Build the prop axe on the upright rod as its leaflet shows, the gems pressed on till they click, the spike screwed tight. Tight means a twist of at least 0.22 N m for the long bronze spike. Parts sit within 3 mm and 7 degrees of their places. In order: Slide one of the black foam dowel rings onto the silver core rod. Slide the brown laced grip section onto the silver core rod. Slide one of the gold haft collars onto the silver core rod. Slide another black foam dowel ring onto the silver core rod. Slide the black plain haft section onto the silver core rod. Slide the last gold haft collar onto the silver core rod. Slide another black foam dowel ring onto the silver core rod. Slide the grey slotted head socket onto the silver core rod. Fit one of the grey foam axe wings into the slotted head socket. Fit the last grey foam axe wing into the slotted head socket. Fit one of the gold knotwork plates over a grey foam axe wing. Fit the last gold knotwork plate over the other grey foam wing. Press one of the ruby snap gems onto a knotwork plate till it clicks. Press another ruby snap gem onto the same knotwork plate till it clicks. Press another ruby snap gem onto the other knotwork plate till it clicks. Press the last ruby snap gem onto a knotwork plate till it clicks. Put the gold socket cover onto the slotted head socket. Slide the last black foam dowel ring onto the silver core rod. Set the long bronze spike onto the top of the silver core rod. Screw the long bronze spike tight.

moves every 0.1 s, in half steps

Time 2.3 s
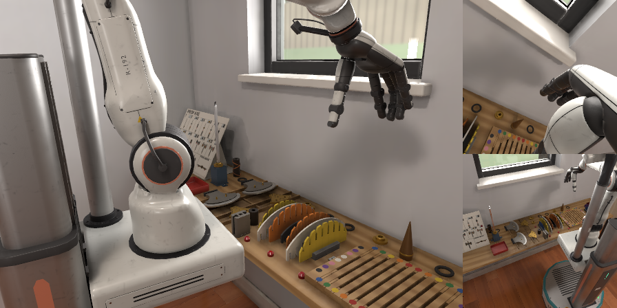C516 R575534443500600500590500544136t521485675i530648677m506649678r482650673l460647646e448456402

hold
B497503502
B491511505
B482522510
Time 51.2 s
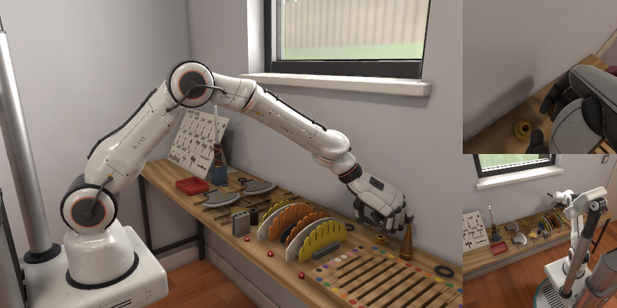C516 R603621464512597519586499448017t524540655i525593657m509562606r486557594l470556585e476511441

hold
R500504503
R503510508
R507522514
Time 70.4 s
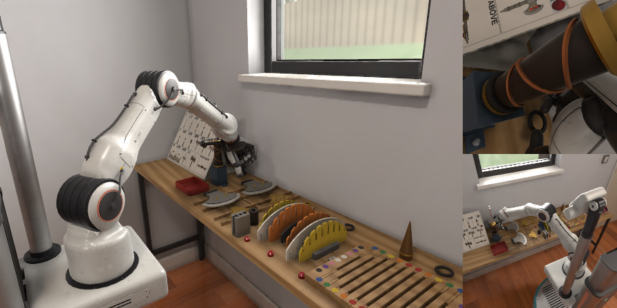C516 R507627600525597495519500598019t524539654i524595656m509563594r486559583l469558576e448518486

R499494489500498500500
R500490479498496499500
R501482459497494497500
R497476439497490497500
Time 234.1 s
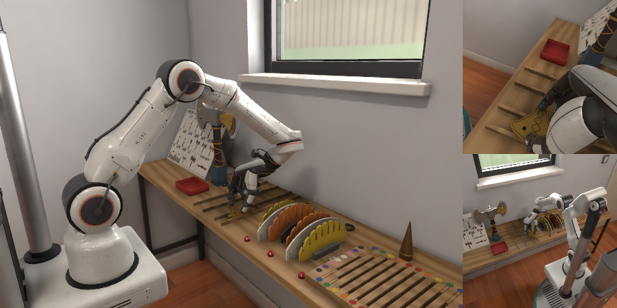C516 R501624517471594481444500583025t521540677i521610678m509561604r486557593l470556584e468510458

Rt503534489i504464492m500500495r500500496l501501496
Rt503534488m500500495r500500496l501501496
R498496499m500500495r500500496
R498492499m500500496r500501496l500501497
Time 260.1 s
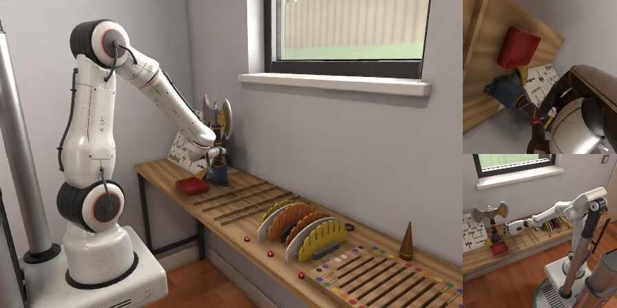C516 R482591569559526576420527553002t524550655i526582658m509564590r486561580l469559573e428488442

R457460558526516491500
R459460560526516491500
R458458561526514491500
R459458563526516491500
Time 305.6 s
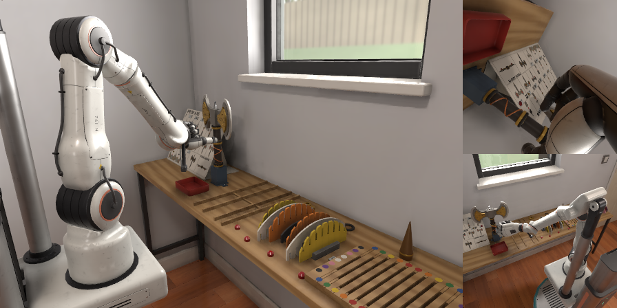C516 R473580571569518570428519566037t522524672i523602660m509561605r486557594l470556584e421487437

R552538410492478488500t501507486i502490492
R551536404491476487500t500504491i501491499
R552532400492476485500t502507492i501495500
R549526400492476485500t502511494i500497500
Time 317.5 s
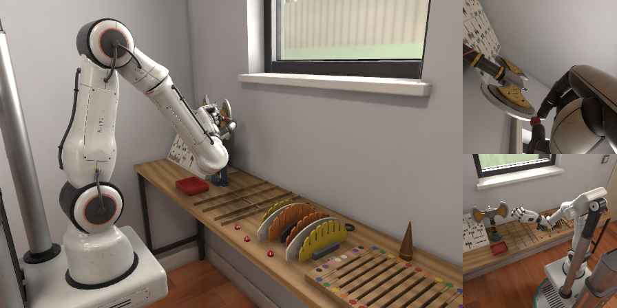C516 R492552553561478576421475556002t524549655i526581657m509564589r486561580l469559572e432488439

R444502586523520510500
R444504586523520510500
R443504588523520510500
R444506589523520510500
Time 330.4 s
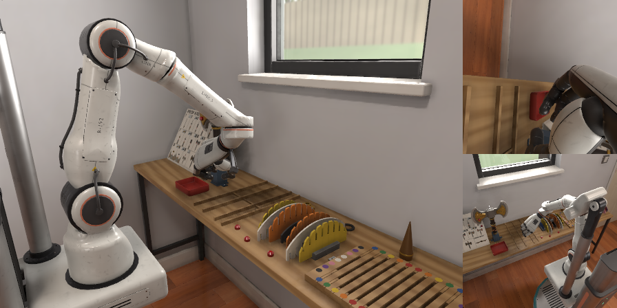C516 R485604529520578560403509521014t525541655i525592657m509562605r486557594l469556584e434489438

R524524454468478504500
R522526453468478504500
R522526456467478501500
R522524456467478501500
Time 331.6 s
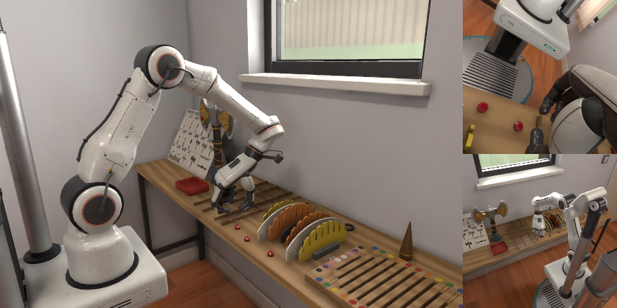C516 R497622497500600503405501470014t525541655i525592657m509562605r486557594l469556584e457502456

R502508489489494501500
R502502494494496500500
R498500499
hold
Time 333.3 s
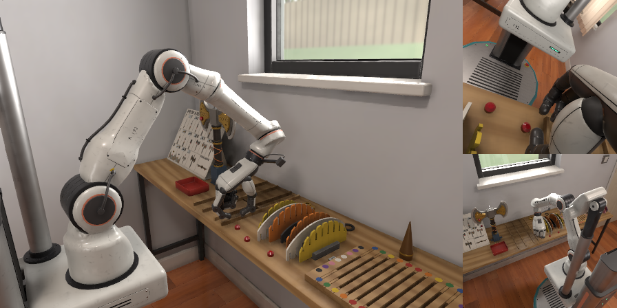C516 R498626495500600500405500468014t525541655i525592657m509562605r486557594l469556584e459504458

R506534487
R504530493
R500524497
R498518499
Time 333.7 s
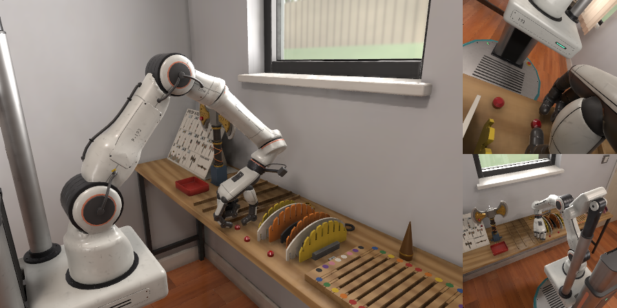C516 R499633493499600500405499468014t525541655i525592657m509562605r486557594l469556584e462507459

R500510497
hold
R498500499
Rt500502500i500498500
Rt500505500i500495500
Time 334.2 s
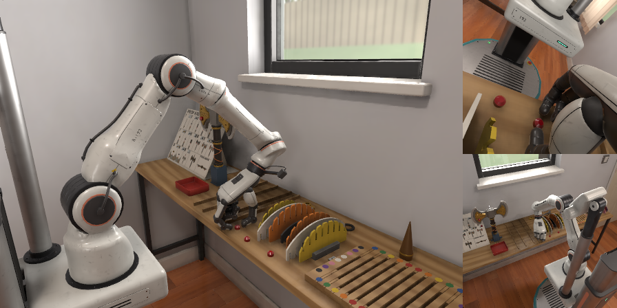C516 R499634493500600500405500468013t525542655i525591657m509562605r486557594l469556584e463507460

hold
Rt500503500i501495500
Rt500502500i501495500
Rt500502500i501494500
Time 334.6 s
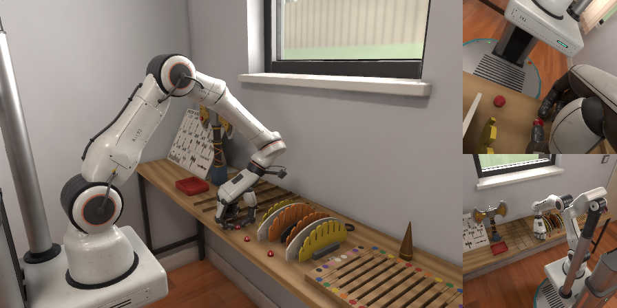C516 R499634493500600500405500468005t525547655i526585657m509562605r486557594l469556584e463507460

Rt500503500i500494500
Rt500504500i500494500
Rt500501499i500498498
Rt500503498i501496497m500500497r500500498l501500498
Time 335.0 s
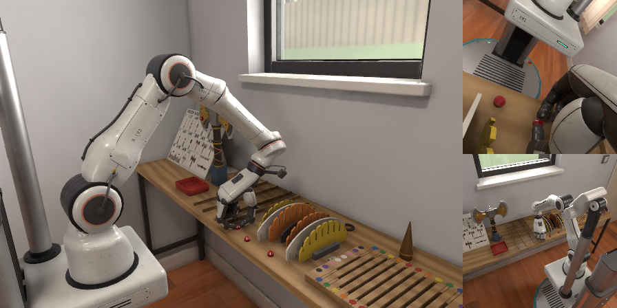C516 R499634493500600500405500468002t524548655i526581658m509562605r486557594l469556584e463507460

Rt500505498i501495497m500500496r500500496l501500497
Rm500500496l501500496
Rt501506498i501494498m500500496r500501496l500501497
Rm500500496r500501497l500501497
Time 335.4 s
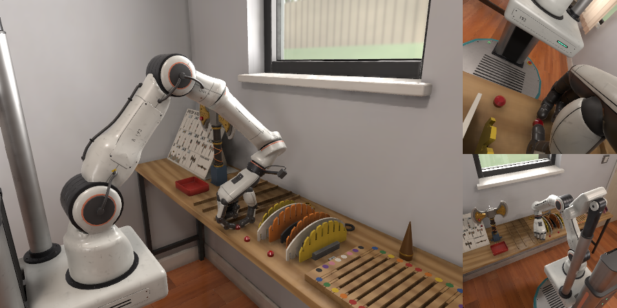C516 R499634493500600500405500468002t524548655i526581657m509562600r486557589l470556580e463507460

Rt501507497i501493497m500500496r500501496l500501497
Rt501508497i501492496m500500496r500501496l501501497
Rm500500496r500501496l501501497
Rt501507497i501493497m500500496r500501496l500501497
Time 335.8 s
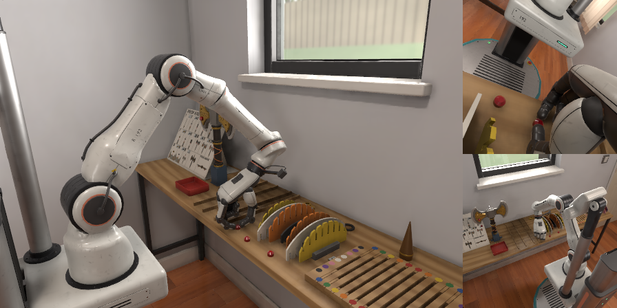C516 R499634493500600500405500468002t524548655i526581657m509562595r486559584l470558576e463507460

Rt501508496i501492496m500501496l500501497
R498492499t501509496i502491495m500501497r499501497
R498484499i502492496m500501497r499502498l500501498
R501472498t501506497i501494497m500501498r500502498
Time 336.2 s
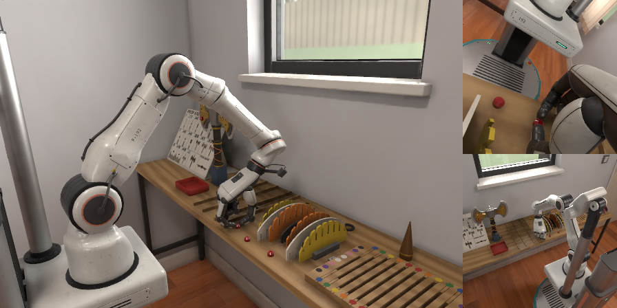C516 R499632493500600500405500468003t524548655i526581657m509563590r486560580l469559573e462506459

R501466498
R500468497r500501499
R498478499t501508497i501493497
R498490499t501507497
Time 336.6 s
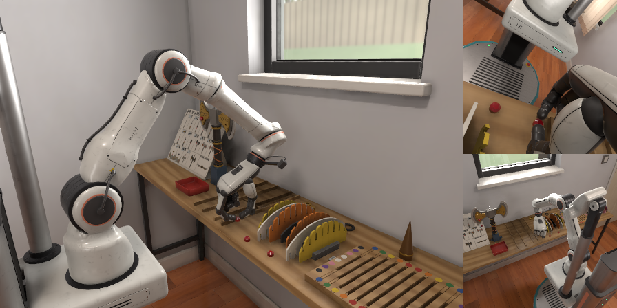C516 R499626493500600500405500468003t524548655i526581657m509564589r486561579l469560572e460504458

Ri501494497
hold
hold
R495494506503502500500
R490488515507504498500
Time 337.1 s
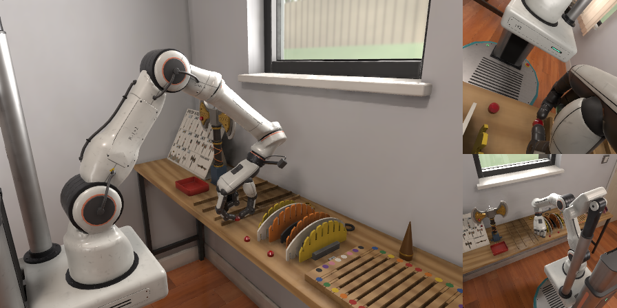C516 R499625494500600501405500468003t524548655i526581657m509564589r486561579l469560572e459504458

R482478527513508498500
R473470540520510496500
R464462554525514495500
R461458564530518496500
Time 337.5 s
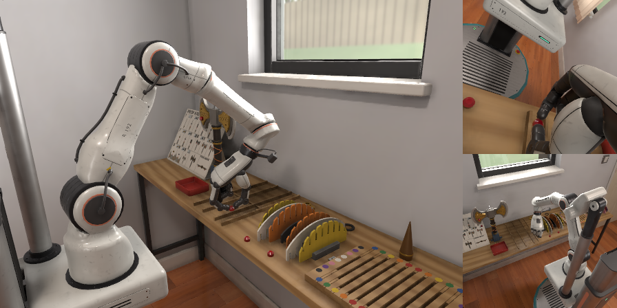C516 R493619504504599514403507477003t524548655i526581657m509564589r486561579l469560572e452499454

R461456567532520496500t501508497i502492496
R462456565534520495500t501509496i502491495
R464456564534518495500t501510496i502490495
R465456565534518498500t502512495i502489494
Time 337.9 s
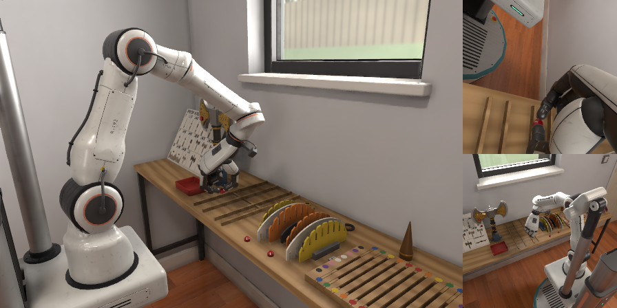C516 R486610520512593535401516494003t524548655i526581657m509564589r486561579l469560572e441492447

R466456563534520498500i502488494
R468458565535520496500t502513494
R470460562535520496500
R470460562534520498500
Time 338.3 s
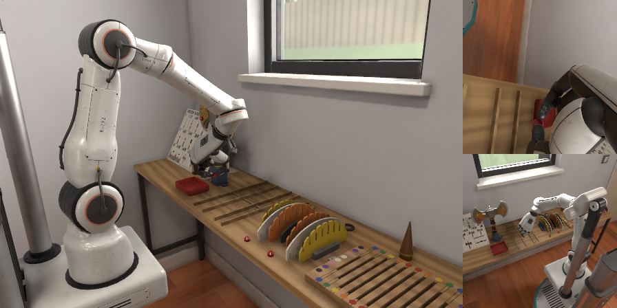C516 R480600536523581554403518514003t524548655i526581658m509564589r486561579l469560572e432488440

R472458560534518498500
R473458562535518496500
R475460560534520495500
R475460560532520496500
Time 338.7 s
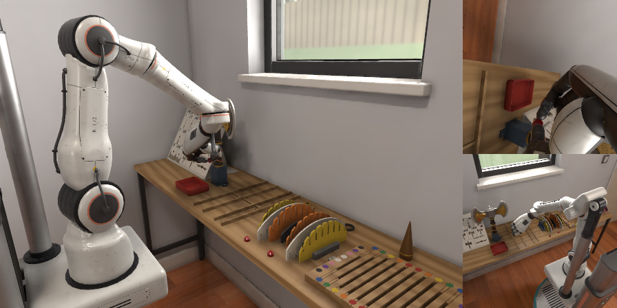C516 R475592549533568566406517530003t524548655i526581658m509564589r486561579l469560572e424487435

R476458561534520498500
R476458561535520496500
R476458561534520495500
R476458558532520496500
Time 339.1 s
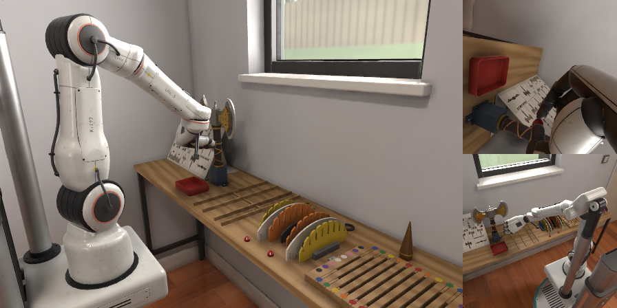C516 R470581565548548573414509551003t524548655i526581658m509564589r486561579l469560572e421486432

R479460555530518496500
R481464552528516495500
R481464552528516495500
R480464551527516497500
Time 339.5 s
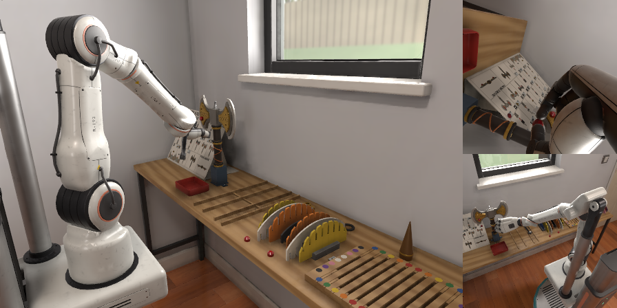C516 R467573578560533573423500563003t525548655i526581658m509564589r486561579l469560572e420486435

R480462551527516497500
R480460554526518494500
R479458558526518494500
R475454563528520495500
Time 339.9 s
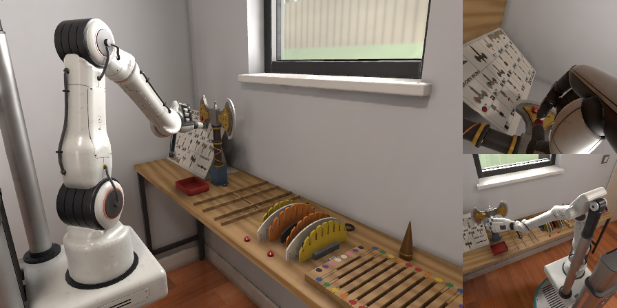C516 R463563590570518569432490572003t525548655i526581658m509564589r486561579l469560572e421488442

R472450569528522495500
R472450569528520495500
R477456560524518494500
R489468546518514494500
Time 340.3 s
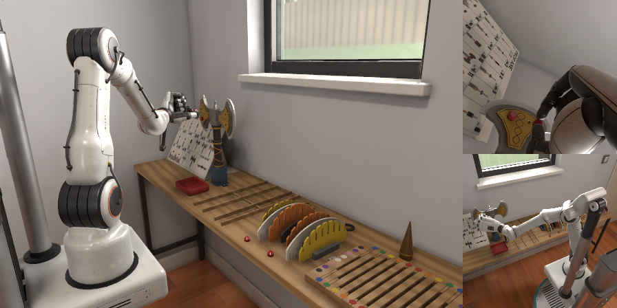C516 R458553605581504559444477579003t525548655i526581658m509564589r486561579l469560572e419491456

R502482531511506496500
R511492515
Rt502511495i502489494
Rt501508497i501492496
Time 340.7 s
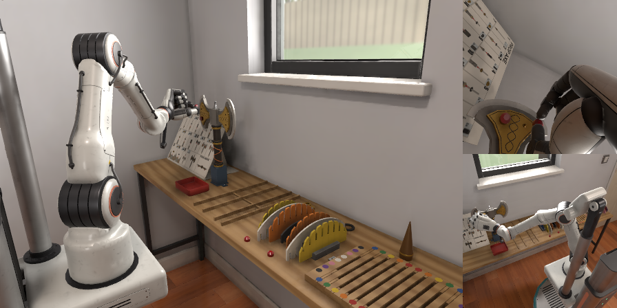C516 R460550609583500556446474580003t525548655i526581658m509564589r486561579l469560572e419493461

Rt501506497i501494496
hold
R502502501
R506508505500496500500i501494497
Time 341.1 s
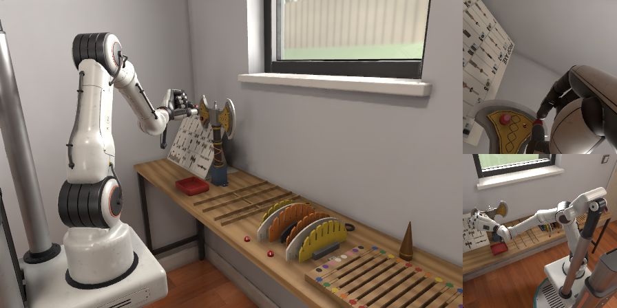C516 R459550609582500557445474580003t525548655i526581657m509564589r486561579l469560572e419493461

R512512508500492500500
R516512509500492500500
R515508510
R513502509
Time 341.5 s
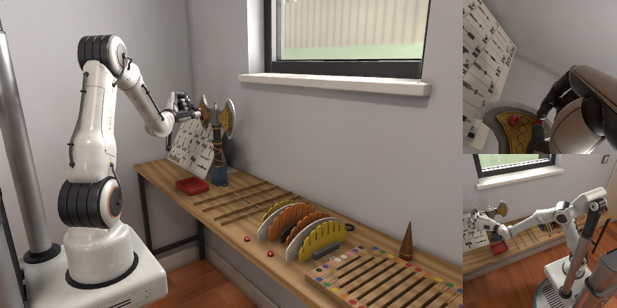C516 R462553612580500560442475577003t525548655i526581657m509564589r486561579l469560572e421495464

R512498508500504503500
R511498509500510503500
R509498511500516500500i501493497
R512498513500522500500
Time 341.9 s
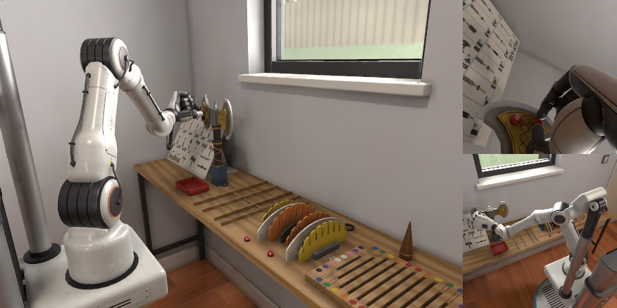C516 R465554614583501556446474580003t525548655i526581657m509564589r486561579l469560572e421496467

R512496513500526500500t501508497i501492496
R512498513500526500500t501509496i501491495
R509498511501522498500t501511496i502490495
R509500505501514498500t501512495i502489494
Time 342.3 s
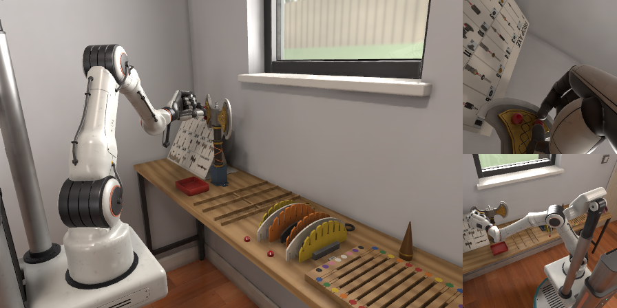C516 R468553617592501540462474589003t525548655i526581657m509564589r486561579l469560572e418500474

R506500502500508500500t501509497i501492496
Rt501507497i501493496
Rt501506497i501494497
Rt501507497
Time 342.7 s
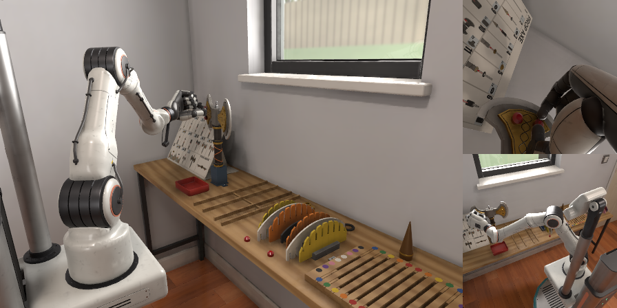C516 R469554617594501535467474591003t524548655i526581657m509564589r486561579l469560572e418501476

Rt501508496i501492496
Rt502509496i502491495
Rt502511495i502489494
R498498496500496500500t502512495
R495498493500492500500t502513494i503488493
R494498489500486500500
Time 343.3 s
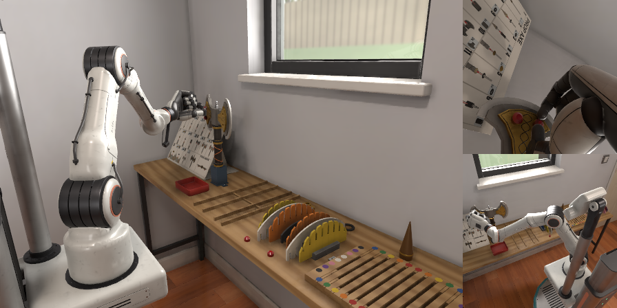C516 R469554617593501537465474590003t524548655i526581657m509564589r486561579l469560572e418500474

R491498487500482500500
R487498481500476500500
R487498481500476500500
R490498481500478500500
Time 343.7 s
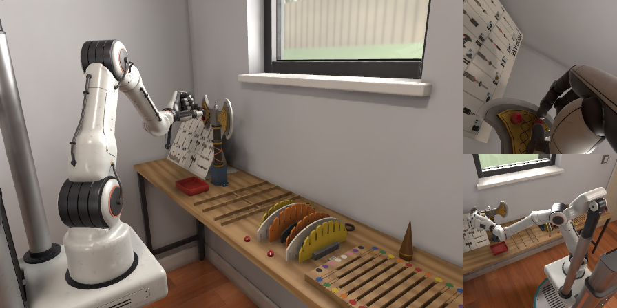C516 R465554615585501552450474583003t525548655i527581658m509564589r486561579l469560572e420497468

R492498485500482500500
R495498490500488500500
R497498495
Rt501511495i501489494
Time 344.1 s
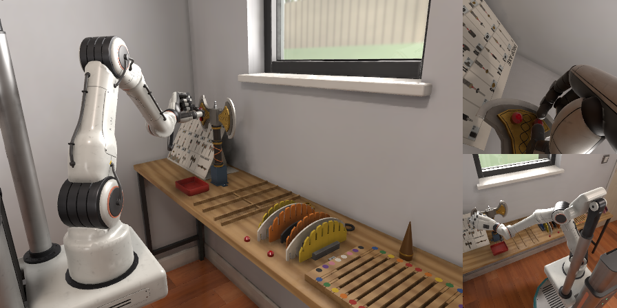C516 R464554613580501560442474578003t525548655i527581658m509564589r486561579l469560572e422495465

Rt501507497i500492496
Rt501506498i500494497
hold
hold
hold
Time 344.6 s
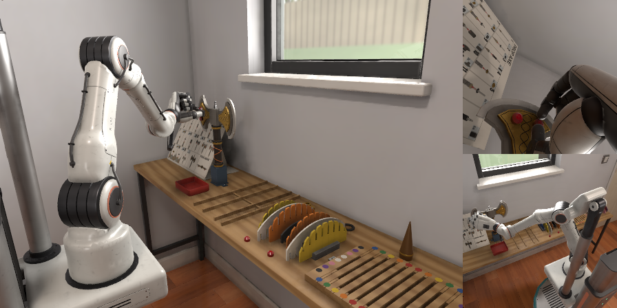C516 R464554613580501560442474578003t524548655i526581658m509564589r486561579l469560572e421495465

R501496496
R501494496
hold
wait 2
Rt501503499i501496498
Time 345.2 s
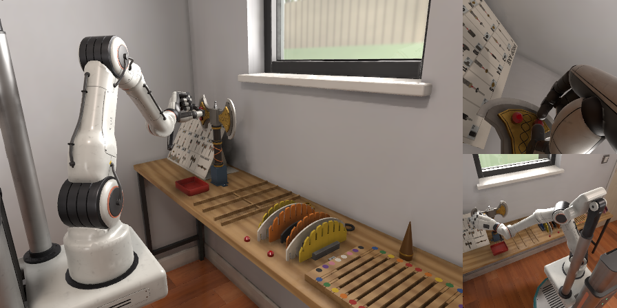C516 R464553613580501560442474578003t525548655i526581658m509564589r486561579l469560572e421495464

R501498498t500501500i500499500
Rt500499500i500501500
Rt500498500i500502500
Rt500497500i500503500
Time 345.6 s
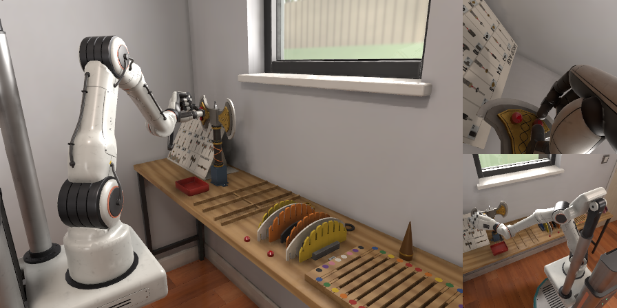C516 R464553613580501560442474578005t525547655i526582658m509564589r486561579l469560572e422495465

Rt500494499i499508499m500499506r500498505l501498504
Rt500494499i499509499m500499508l500498504
Rt500497499i499506499m500500508r500497509l501497508
Rm500500508r500499506l500499505
